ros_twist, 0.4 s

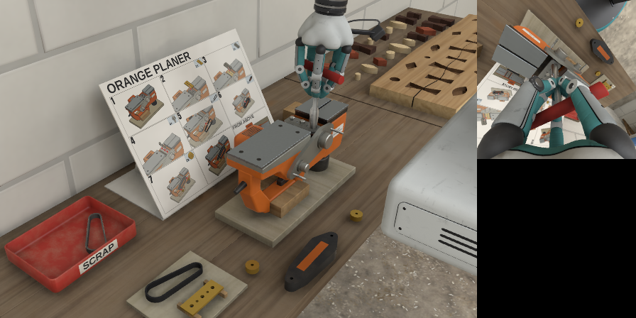R 473 -160 251, 1 13 -99, 24 96 13, 4, tips 0 -9 147, 9 -3 149, 6 8 147, -6 8 147, -9 -3 147. Base. Camera -1 673 698, 53 -65 -54, -78 -63 0

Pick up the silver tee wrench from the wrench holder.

twist: {linear: {x: 0.005, y: 0.000, z: 0.001}, angular: {x: -0.01, y: 0.00, z: 2.05}}
gripper: {position: 0.021}
thumb: {thumb_x: 0.000, thumb_y: 0.000, thumb_z: 0.000}
index: {index_x: 0.000, index_y: 0.000, index_z: 0.000}
middle: {middle_x: 0.000, middle_y: 0.000, middle_z: 0.000}
ring: {ring_x: 0.000, ring_y: 0.000, ring_z: 0.000}
little: {little_x: 0.000, little_y: 0.000, little_z: 0.000}
cmd_vel: {linear: {x: 0.000, y: 0.000}, angular: {z: 0.000}}
